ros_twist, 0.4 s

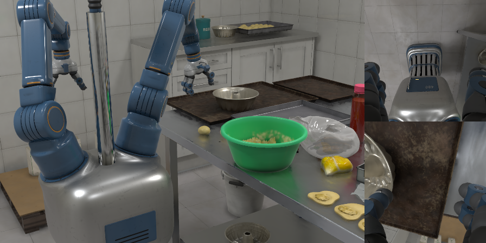R 318 -562 135, 0 -22 -98, -1 98 -22, 87, tips 0 -56 116, 15 54 117, -15 54 117. L 447 -30 177, 0 0 -100, 0 -100 0, 115, tips 0 72 116, 15 -71 117, -15 -71 117. Camera -1323 493 638, 82 -48 -32, -51 -86 -2

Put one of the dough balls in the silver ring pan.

right_twist: {linear: {x: 0.009, y: -0.155, z: -0.028}, angular: {x: -0.42, y: -0.01, z: 0.04}}
right_gripper: {position: 0.053}
right_thumb: {thumb_x: 0.000, thumb_y: 0.032, thumb_z: 0.000}
right_index: {index_x: 0.000, index_y: -0.034, index_z: 0.000}
right_middle: {middle_x: 0.000, middle_y: -0.034, middle_z: 0.000}
left_twist: {linear: {x: 0.000, y: 0.000, z: 0.000}, angular: {x: 0.00, y: 0.00, z: 0.00}}
left_gripper: {position: 0.115}
left_thumb: {thumb_x: 0.000, thumb_y: 0.000, thumb_z: 0.000}
left_index: {index_x: 0.000, index_y: 0.000, index_z: 0.000}
left_middle: {middle_x: 0.000, middle_y: 0.000, middle_z: 0.000}
